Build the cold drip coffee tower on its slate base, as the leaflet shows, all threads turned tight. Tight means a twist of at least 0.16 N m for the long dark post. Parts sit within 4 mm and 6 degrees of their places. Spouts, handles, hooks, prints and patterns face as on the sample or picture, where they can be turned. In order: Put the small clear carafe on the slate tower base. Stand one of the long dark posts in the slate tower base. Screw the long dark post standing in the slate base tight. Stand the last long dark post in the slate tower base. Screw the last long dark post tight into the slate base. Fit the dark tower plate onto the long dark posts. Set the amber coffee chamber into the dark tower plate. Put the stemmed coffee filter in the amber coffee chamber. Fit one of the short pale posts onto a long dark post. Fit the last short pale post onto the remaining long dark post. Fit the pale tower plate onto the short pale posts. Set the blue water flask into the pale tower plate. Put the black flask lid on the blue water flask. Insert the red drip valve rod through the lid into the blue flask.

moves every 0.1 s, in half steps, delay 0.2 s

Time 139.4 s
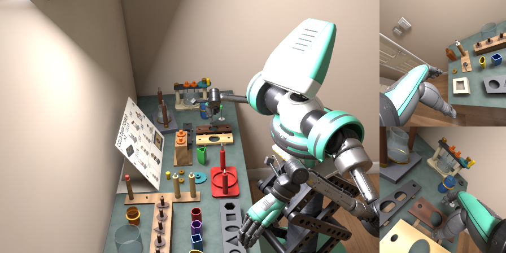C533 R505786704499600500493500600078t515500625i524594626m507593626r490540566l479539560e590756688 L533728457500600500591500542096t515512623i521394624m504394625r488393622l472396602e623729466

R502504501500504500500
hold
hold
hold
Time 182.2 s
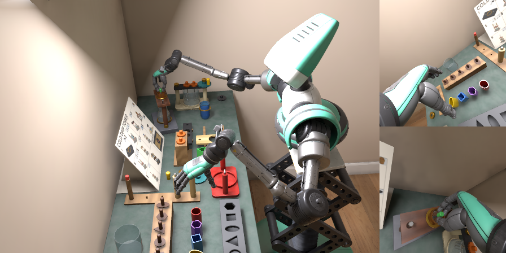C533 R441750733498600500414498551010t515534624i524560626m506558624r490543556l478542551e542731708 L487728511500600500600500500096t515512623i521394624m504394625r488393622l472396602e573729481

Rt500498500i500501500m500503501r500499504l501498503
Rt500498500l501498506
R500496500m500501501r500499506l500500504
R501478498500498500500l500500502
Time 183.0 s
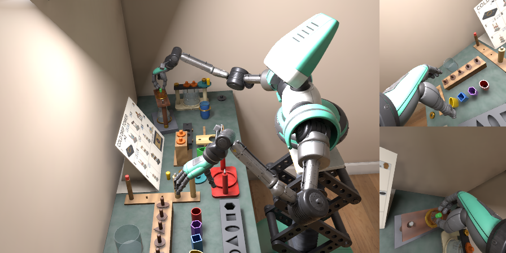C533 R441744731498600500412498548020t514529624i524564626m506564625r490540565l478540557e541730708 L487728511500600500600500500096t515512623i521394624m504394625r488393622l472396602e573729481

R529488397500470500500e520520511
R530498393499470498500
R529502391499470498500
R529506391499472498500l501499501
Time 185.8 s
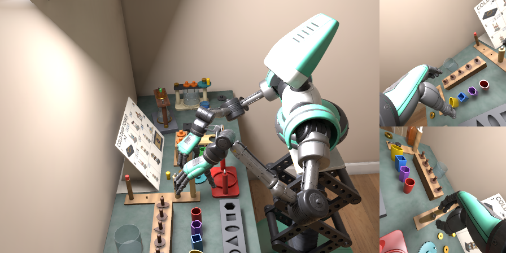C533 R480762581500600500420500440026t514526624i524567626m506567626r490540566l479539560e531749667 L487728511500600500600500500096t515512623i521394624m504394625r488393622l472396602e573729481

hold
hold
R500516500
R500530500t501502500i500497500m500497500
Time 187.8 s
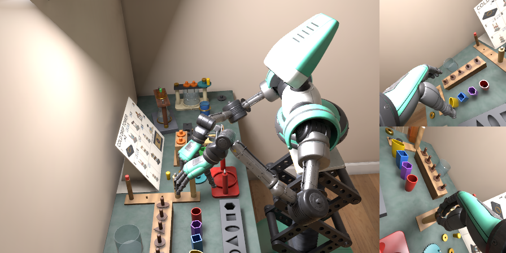C533 R480770580500600500420500440005t515535624i524557625m506555625r490540566l479539560e533752667 L487728511500600500600500500096t515512623i521394624m504394625r488393622l472396602e573729481

Rr500500497l501500497
Ri498493498r500500497
Rm500496498r500500497l500500498
Rt501511496i498492497m500495498r500500497l500500498
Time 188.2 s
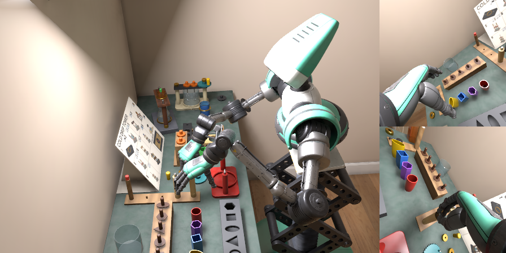C533 R480770580500600500420500440002t515538623i524556625m506554625r490540562l479539555e533752667 L487728511500600500600500500096t515512623i521394624m504394625r488393622l472396602e573729481

R500496500t502512496l500500498
R500478500r500501497l500501498
R499458502t502513496l500501498
R497442518500504500500
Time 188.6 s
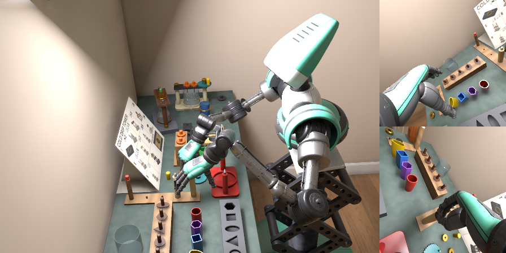C533 R480768580500600500420500440002t515538624i524556625m507554625r491540559l479540553e533752667 L487728511500600500600500500096t515512623i521394624m504394625r488393622l472396602e573729481

R490434536500510500500t502514495i498491497m499495497r499501499l500501499
R481436562500514500500t502515495m499494497
R477438582500516500500i497490496m499493497r499501499l500501499
R472444594502516499500m500494498r500502499
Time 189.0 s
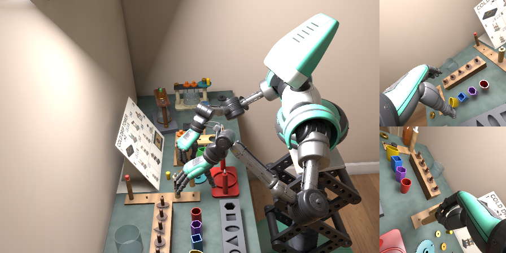C533 R478755588500600500417500445001t515538624i525556626m506553624r490541557l478541551e530747669 L487728511500600500600500500096t515512623i521394624m504394625r488393622l472396602e573729481

R473448596501516498500i497489496m500496499
R473450596500518500500
R473452596500518500500e503474549
R471454597502520499500
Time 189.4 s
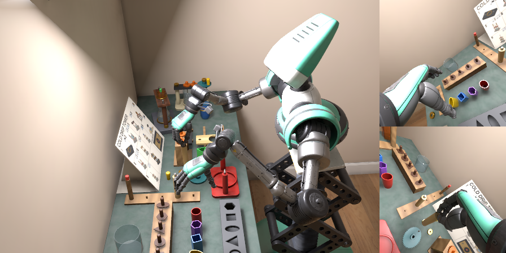C533 R472744608500600500410500456000t515539624i524557626m506551624r490543556l478542551e530743679 L487728511500600500600500500096t515512623i521394624m504394625r488393622l472396602e573729481

R471452597502520499500
R471454597500520500500
R471454597500522500500
R471456597502524499500i497488495m500498498
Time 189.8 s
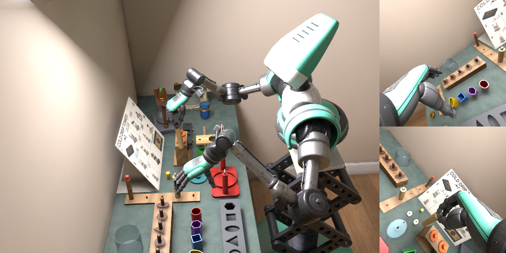C533 R466734629500600500405500469000t515539624i524557626m506551624r490543556l478542551e531738689 L487728511500600500600500500096t515512623i521394624m504394625r488393622l472396602e573729481

R470458599502524499500
R470458599500526500500
R470460599500526500500
R470464601502526499500
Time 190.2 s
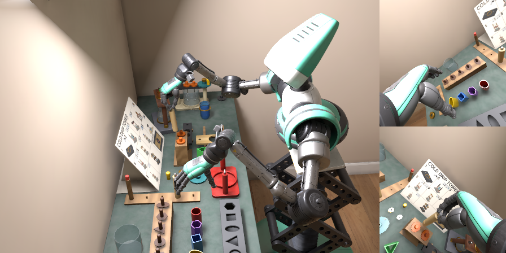C533 R460726648501600500401501485000t515539624i524557626m506551624r490543556l478542551e532733694 L487728511500600500600500500096t515512623i521394624m504394625r488393622l472396602e573729481

R470466601502526501500
R470472601501526502500i497487495m500498500
R471476603501526502500
R469480606500524500500
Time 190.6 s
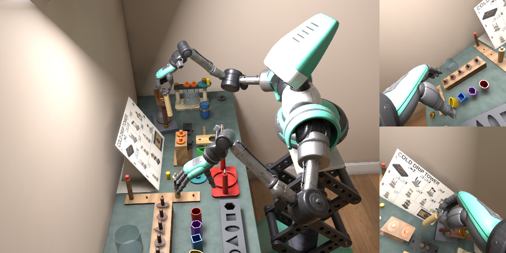C533 R453718672500600500400500507000t515539624i524557626m506552624r490543556l478542551e533725700 L487728511500600500600500500096t515512623i521394624m504394625r488393622l472396602e573729481

R469486606502520499500
R469494606502518501500
R471500605502516501500
R473506604501514502500
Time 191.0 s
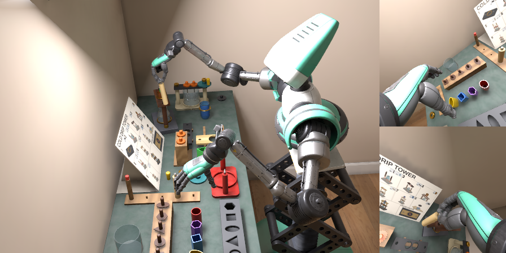C533 R446715695501600500403501522000t515539624i524556626m506552624r490543556l478542551e534720703 L487728511500600500600500500096t515512623i521394624m504394625r488393622l472396602e573729481

R474508600501510502500t503514494
R478508580
R485508555502502501500
R493506525502502501500
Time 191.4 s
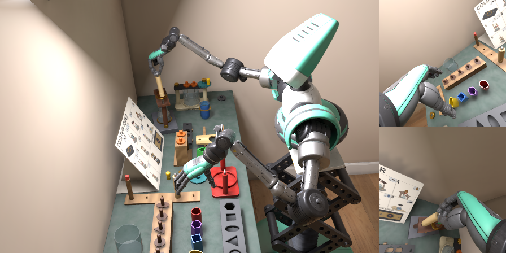C533 R441716716501600499404501530000t515539623i524556626m506552624r490543556l478542551e534714704 L487728511500600500600500500096t515512623i521394624m504394625r488393622l472396602e573729481

R498500507
hold
hold
hold
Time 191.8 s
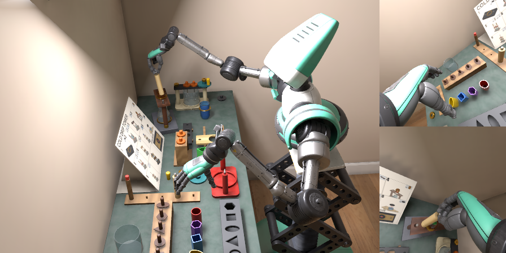C533 R440717720500600500405500530000t515539623i524556626m506552624r490543556l478542551e534713704 L487728511500600500600500500096t515512623i521394624m504394625r488393622l472396602e573729481

R506504494499500504500e511510515
R512508486499500509500
R519510482499500511500
R523512480498500513500
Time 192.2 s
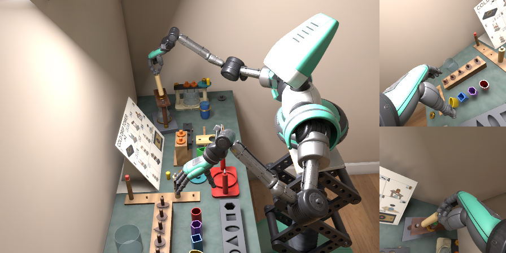C533 R441718718497600500405497530000t515539623i524556626m506552624r490543556l478542551e536716706 L487728511500600500600500500096t515512623i521394624m504394625r488393622l472396602e573729481

R520514483499500511500
R514512490500500506500t504514495i496486494m500499499
R505506494499500502500
hold
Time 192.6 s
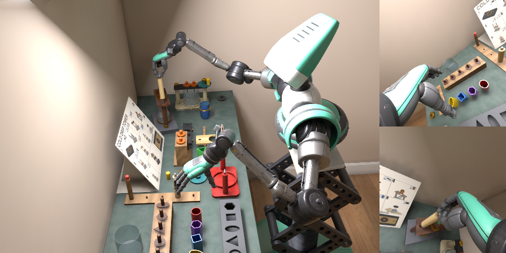C533 R444721715490599500405490531000t515539623i524556626m506552624r490543556l478542551e541723710 L487728511500600500600500500096t515512623i521394624m504394625r488393622l472396602e573729481

Ri498487495
hold
Ri497486494
R502504499
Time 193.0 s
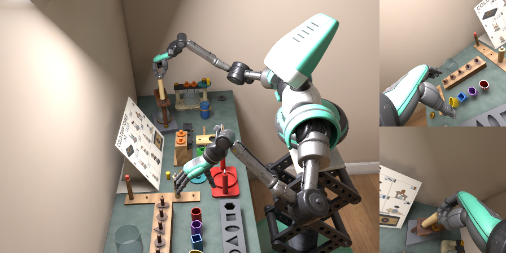C533 R444721714489599499405490531000t515539623i524557626m506552624r490543556l478542551e542724711 L487728511500600500600500500096t515512623i521394624m504394625r488393622l472396602e573729481

R502508499t503509497i497489495m501501501
R501510502i497489496
R501510502
R502510499m500501501
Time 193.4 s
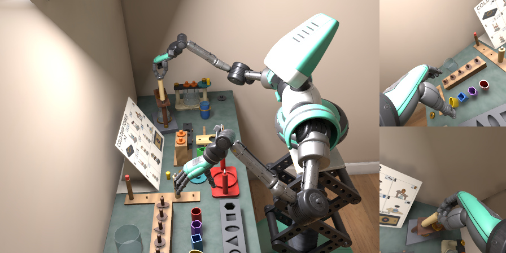C533 R445723714489599499405490531000t515539623i525557626m506552624r490543556l478542551e543725711 L487728511500600500600500500096t515512623i521394624m504394625r488393622l472396602e573729481

R502510499
R500500500t502511497i497487495
Rt503513495i497486494m501500500
hold
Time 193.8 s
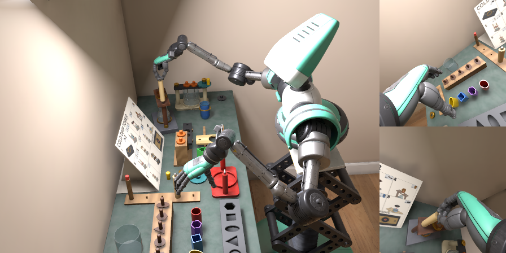C533 R445723714489599499405490531001t515539624i524557626m506552625r490543556l478542551e543725712 L487728511500600500600500500096t515512623i521394624m504394625r488393622l472396602e573729481

hold
Ri496487495
hold
hold
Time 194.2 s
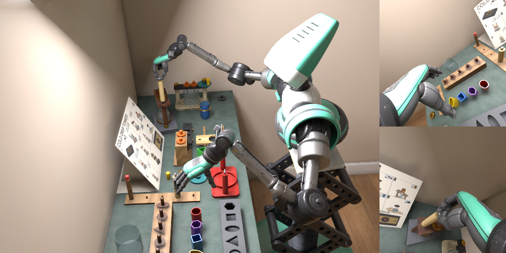C533 R445724714489599499405490531000t516539623i525557626m507552624r490543556l478542551e543725711 L487728511500600500600500500096t515512623i521394624m504394625r488393622l472396602e573729481

R502500501
R505504503
R505510503
R502514501t502513495
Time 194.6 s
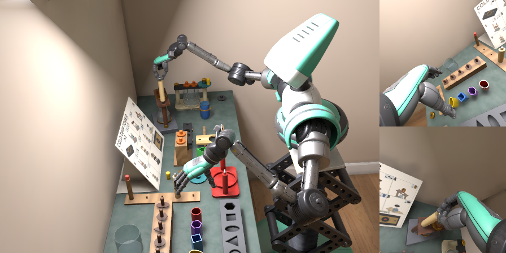C533 R445724715489599499405490531000t516539623i524557626m507552624r490543556l478542551e543725712 L487728511500600500600500500096t515512623i521394624m504394625r488393622l472396602e573729481

R502516499i497486494
R499518498
R500520500
R500522500
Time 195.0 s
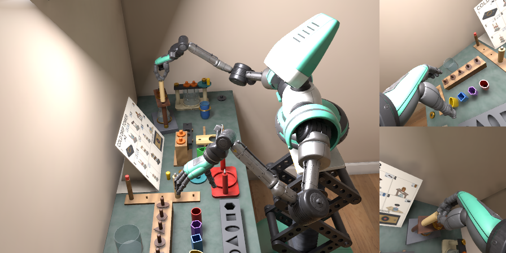C533 R446725715488599499405489531000t516540623i525557626m507552624r490543556l478542551e545727712 L487728511500600500600500500096t515512623i521394624m504394625r488393622l472396602e573729481

R498524501
R498526501
R498526501
R500526500
